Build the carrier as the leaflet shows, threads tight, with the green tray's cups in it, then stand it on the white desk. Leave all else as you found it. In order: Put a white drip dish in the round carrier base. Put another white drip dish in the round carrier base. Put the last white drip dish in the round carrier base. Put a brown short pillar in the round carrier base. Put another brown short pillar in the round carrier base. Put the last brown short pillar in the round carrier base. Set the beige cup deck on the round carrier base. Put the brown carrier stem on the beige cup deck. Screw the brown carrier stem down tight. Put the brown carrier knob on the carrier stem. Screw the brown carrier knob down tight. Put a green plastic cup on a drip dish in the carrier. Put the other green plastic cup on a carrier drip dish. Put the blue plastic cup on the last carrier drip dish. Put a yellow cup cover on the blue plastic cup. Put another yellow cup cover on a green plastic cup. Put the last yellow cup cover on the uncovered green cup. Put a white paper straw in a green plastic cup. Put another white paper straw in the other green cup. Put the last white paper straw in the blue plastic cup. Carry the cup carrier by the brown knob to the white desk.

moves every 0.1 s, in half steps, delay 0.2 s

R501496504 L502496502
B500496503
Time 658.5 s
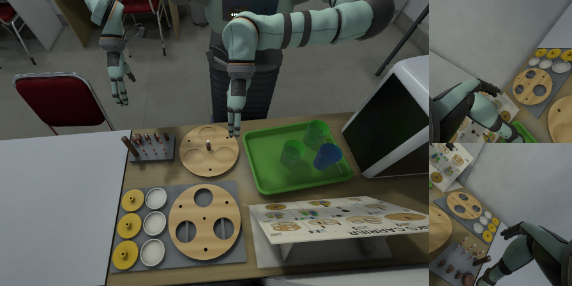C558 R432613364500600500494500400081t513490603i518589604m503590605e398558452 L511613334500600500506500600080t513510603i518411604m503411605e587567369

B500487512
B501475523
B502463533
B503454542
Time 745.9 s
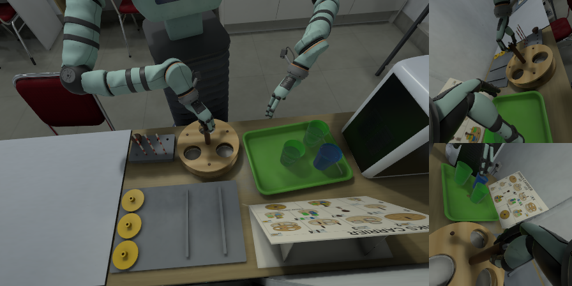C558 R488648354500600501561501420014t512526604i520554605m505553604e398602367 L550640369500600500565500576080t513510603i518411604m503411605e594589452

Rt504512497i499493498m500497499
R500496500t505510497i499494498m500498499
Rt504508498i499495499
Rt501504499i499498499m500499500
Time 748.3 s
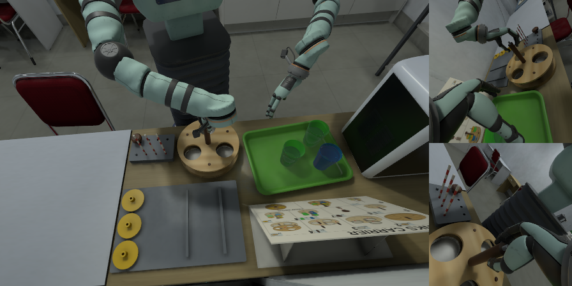C558 R489647354501600501438500578027t512520604i520559605m505559605e440581358 L551640369500600500565500576080t513510603i518411604m503411605e594588452

R498496502498390502500t501500500i500499500m500499500e521496507
R498496502498390500500t501505500i500495500m500495500e508490499
R496498501500392500500
R496498501500422502500i500496500m500496500
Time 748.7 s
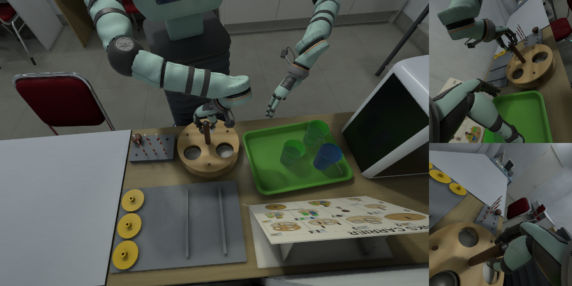C558 R489647354501600500400501506025t513521604i520558605m505558605e445580359 L551640369500600500565500576080t513510603i518411604m503411605e594589452

R498500502500466502500t500503499m500498499
R498500502500522500500t500508498i499496499m500496498
R498498502498574500500t501515495i499494497m500494497
R498498500498602500500t502517494i499492497m500493497
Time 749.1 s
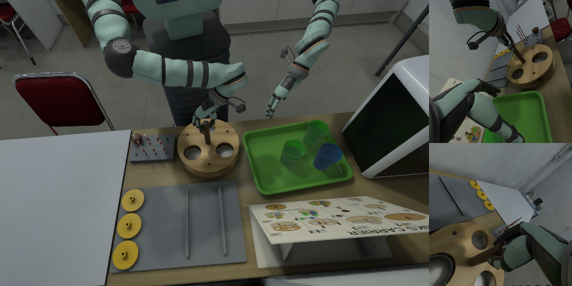C558 R489648354500600501402500479017t513524604i520554605m505553605e443581359 L551640369500600500565500576080t513510603i518411604m503411605e594589452

R498496500500608500500t503517495m500493498
R496496501500610498500
R496496501500610498500i498492498
R496496501500610500500t502515495
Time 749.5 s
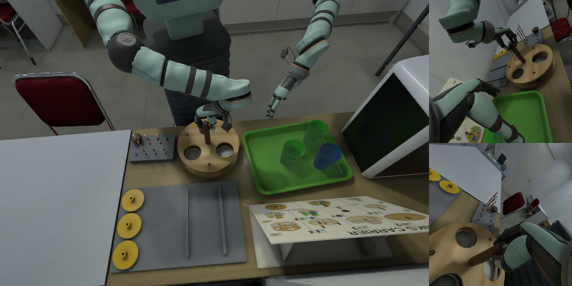C558 R489648354500600500417500555014t513526604i521553605m505553605e445578358 L551640369500600500565500576080t513510603i518411604m503411605e594588452

R496496501500610500500t502513496i498493499m499494498
R496496501500610498500t502511497i499495499m500495498
R496496501500610498500t502509497m500496498
R496498501500608498500t501507498i500497499m500497499
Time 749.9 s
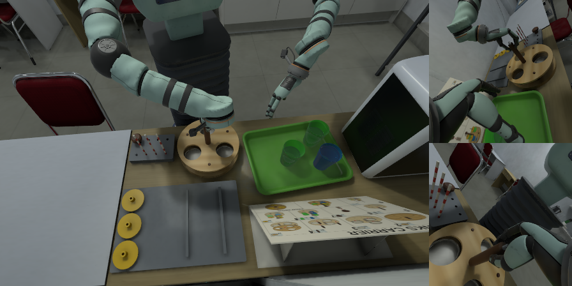C558 R489648354499600499485501599015t513526604i520553605m505553605e432579355 L551640369500600500565500576080t513510603i518411604m503411605e594588452

R496498501500610498500t501505499m500498499
R496496501500610498500t501505499i499498499e405496498
R498496502500610498500
R498498502500604498500t502507498i499497499
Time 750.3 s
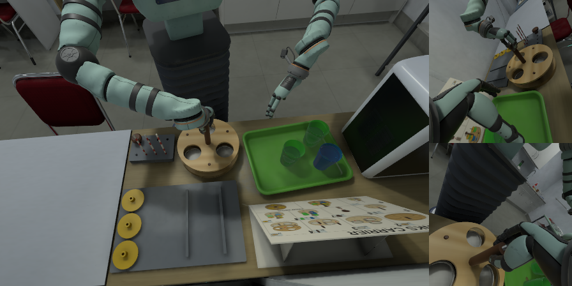C558 R489648354499600499563502578016t512525604i520553605m505553605e411580353 L551640369500600500565500576080t513510603i518411604m503411605e594588452

R496498501500594498500t502508498i499496499m500497499
R495498503500588498500t502510497i499495498m500496498e465480501
R499498506501588496500t502511497i499493498m499494498e461532518
R499498506501590496500t502512496e462578535
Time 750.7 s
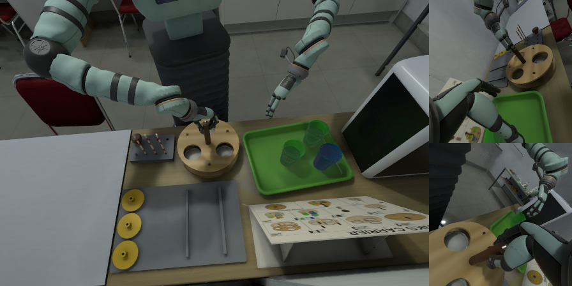C558 R489648354498600500599502515015t513526604i520554605m506553604e400575353 L551640369500600500565500576080t513510603i518411604m503411605e594588452

R497496504498598498500t503515495i499493498m500494498
R500496502498606500500
R500496502498610498500t502513496
R500496502496608499500
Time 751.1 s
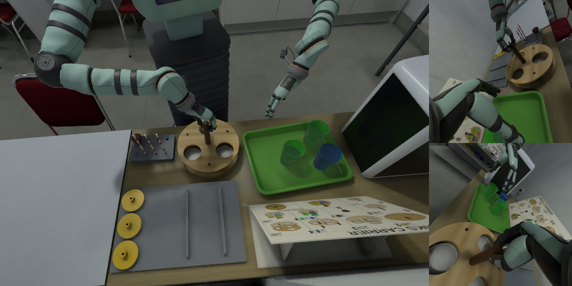C558 R489648354499600501583502444014t513526604i520553605m505553604e396592361 L550640369500600500565500576080t513510603i518411604m503411605e594589452

R500496502496576499500t502512496i499493498
R500494500496532499500t502511497i499494498m499495498
R500494500498508500500
Rt502511497i499495499
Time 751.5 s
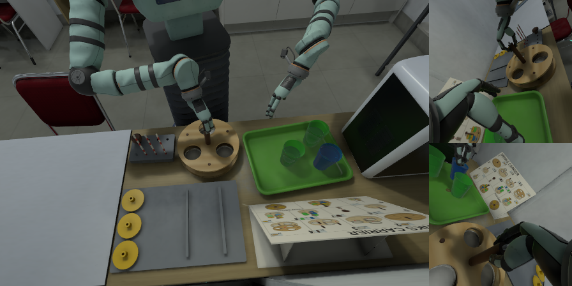C558 R489648354500600500542500409015t513526604i520553605m505553604e404605367 L551640369500600500565500576080t513510603i518411604m503411605e594589452

Rt502510497i499496499m500496499
Rt501505499i500498500m500498500
R498494502500498500500t499500500i500500499m500501500
R498494502500466500500t500499500i500501500
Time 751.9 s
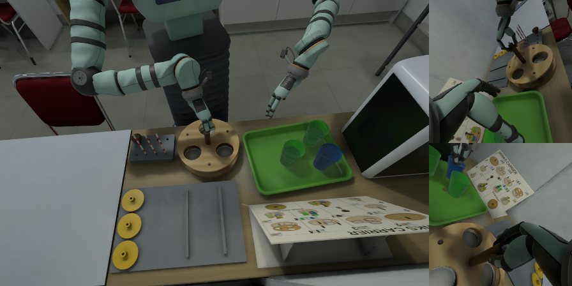C558 R489648354500600500542500409015t513525604i520553605m505553605e404605368 L551640369500600500565500576080t513510603i518411604m503411605e594589452

R500496502500422500500t500498500i500502500m500502500
R498498502500398500500t500498500i500503500m500502500
R496498501502392500500t500497500i500504500m500503500
R496496501502396498500m500503500e490406458
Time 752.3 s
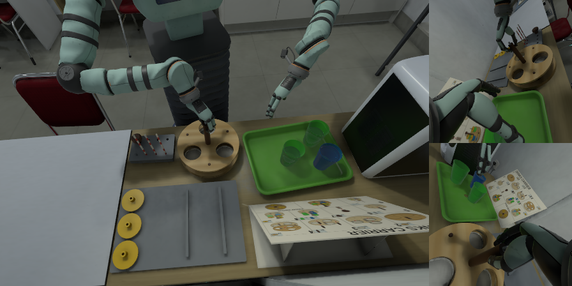C558 R489648354499600500580501439020t513522604i520555605m505555605e397594362 L551640369500600500565500576080t513510603i518411604m503411605e594589452

R498494502502406498500e517400456
R498494498502412498500m500502500
R499496496502414500500t500499500i500501500m501502500e531466482
R500496498500414498500
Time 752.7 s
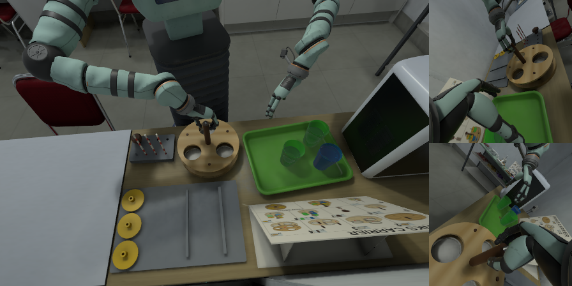C558 R488648354499600499600501509025t513520604i520558605m505558605e399575353 L551640369500600500565500576080t513510603i518411604m503411605e594589452

R500496502502406498500
R499496504502396500500t500499500
R499496504502392500500
R500496502502392500500
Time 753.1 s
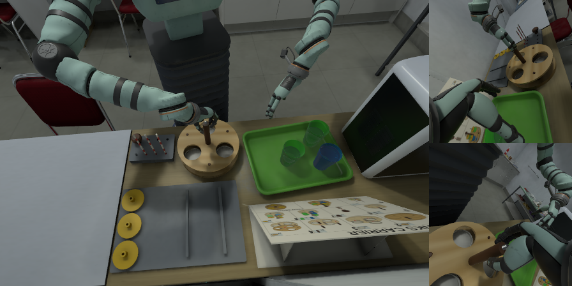C558 R489647353500600499576501565027t513520604i520559605m505559605e405578353 L550640369500600500565500576080t513510603i518411604m503411605e594589452

R500496502500390502500
R499498504500390502500e605490512
R497498504500392502500
R498496502498392502500
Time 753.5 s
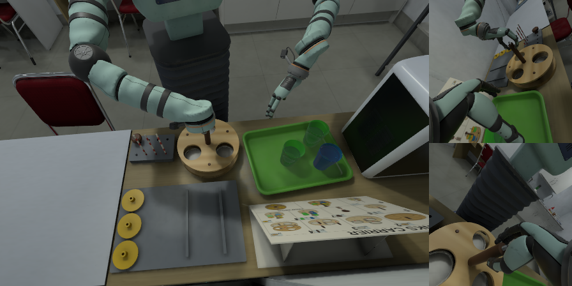C558 R489647354501600501493499600027t513519604i520559605m505559605e429579354 L551640369500600500565500576080t513510603i518411604m503411605e594588452

R498496502496390501500
R496498501496390501500
R496498501498392502500
R498498500498392502500t500501500m500499500
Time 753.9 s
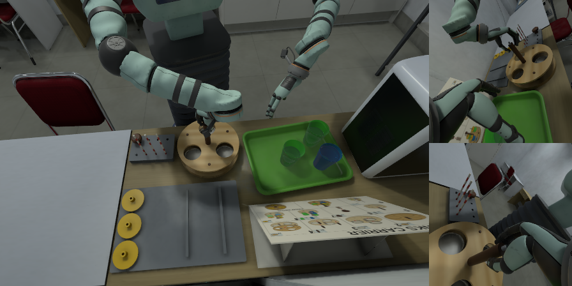C558 R489647354501600501428500570027t513519604i520559605m505559605e441578357 L551640369500600500565500576080t513510603i518411604m503411605e594588452

R498498500496390501500t500505500i500496500m500495500
R498498502496392501500e490502497
R498498502498424500500t500504500i500496500m500495500
Ri500499500m500499500
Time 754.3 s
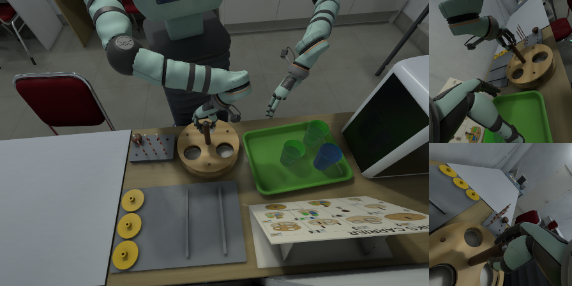C558 R489647354500600501401500484021t513523604i520556605m506556605e444579359 L551640369500600500565500576080t513510603i518411604m503411605e594589452

R496498499500528500500t500508498i499497499m500497499
R496500499500578500500t501513496i499495498m500495497
R498498500498602500500t501514496i499495499m500494498
R498496502498608500500t503515496i499495499m499494498
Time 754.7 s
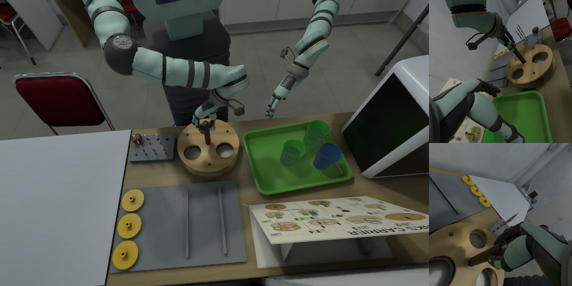C558 R489648354500600501400500498016t512525604i520554604m506553604e445578359 L551640369500600500565500576080t513510603i518411604m503411605e594589452

R496496501500610500500t503515495i499494499
R496496501502612500500i499493498m499493497
R496496501500610500500t503516495i499492498m500493497
R496498501500610500500t503514496m500494498
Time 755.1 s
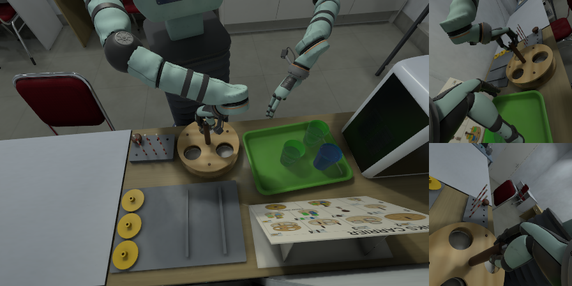C558 R489648354500600500431500573014t512526604i520554605m505553604e443577357 L551640369500600500565500576080t513510603i518411604m503411605e594589452

R496498501500610498500t503513496i499493498
R496496501500610498500t502512497i499495499m500495499
R496496501500612500500t502510497i499496499m500496499
R496498501502610500500t502509498m500497499e404498493
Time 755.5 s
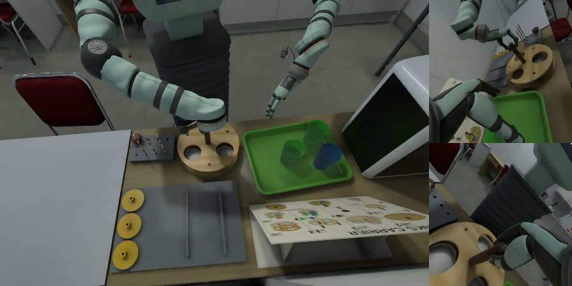C558 R489648354500600499497501600014t512526604i520553605m505552605e432578354 L551640369500600500565500576080t513510603i518411604m503411605e594589452

R498498502500610498500t502506498i499497499m500498499
R498498502500610498500t502505499i500498499m500499499
R496498501500600498500t502504499
R496498501500586498500t502506498i499497499m500498499
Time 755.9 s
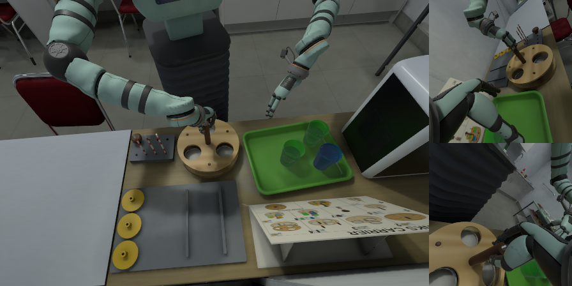C558 R489648354499600499579501561016t512525604i520554605m505553605e407577352 L551640369500600500565500576080t513510603i518411604m503411605e594588452

R498498502500578498500t502509498i499495499m500495499
R499498506502576498500t501512496i499493498m500494498e473506506
R499496506500578498500t501515495i499491497m500493497e460562526
R499496504498584498500t502514496i499493498m500494498
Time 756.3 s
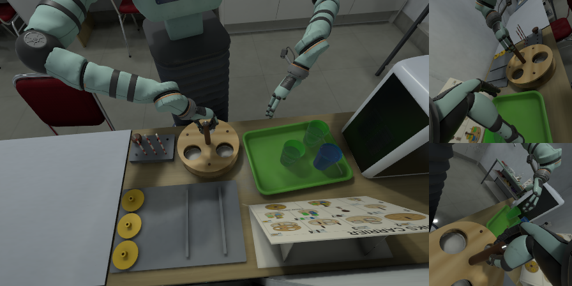C558 R489648354499600500600501504015t512526604i520553605m505553605e400572352 L551640369500600500565500576080t513510603i518411604m503411605e594589452

R499498504498596498500t503512496i499494498
R500496502498606498500t503512497i499495499m500495499
R500496502498610500500t503510497m500495498
R500496502498600500500t502509498i498495499m500496498
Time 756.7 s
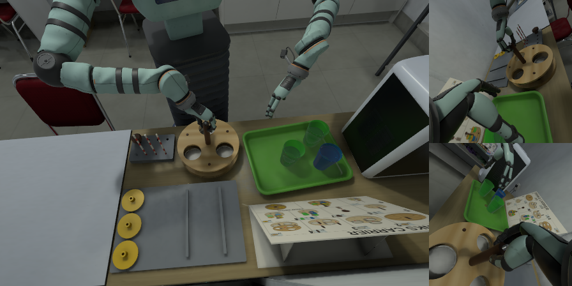C558 R489648354500600501578501438014t512526604i521553605m505553605e397591360 L550640369500600500565500576080t513510603i518411604m503411605e594588452

R500496502496558499500t501507498i499496499m500497499
R500496502498520502500t501506499i499497499m500498499
Rt502505499i499498499m500499499
Rt502504499i499499499
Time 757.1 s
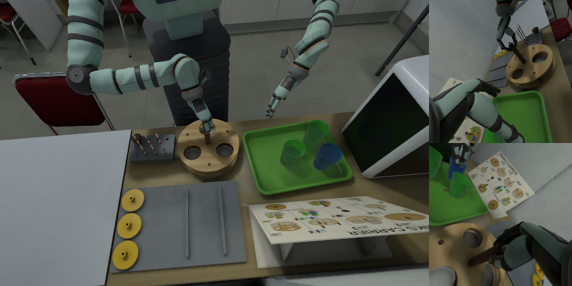C558 R489648354500600500541500409016t512525604i520553605m505553605e404602366 L551640369500600500565500576080t513510603i518411604m503411605e594588452

Rt501503500i500499500m500499500
Rt500501500i500499500
R498494502500490500500t500499500i501500500m500501500e494486489
R498496502500450500500i500501500e470454473
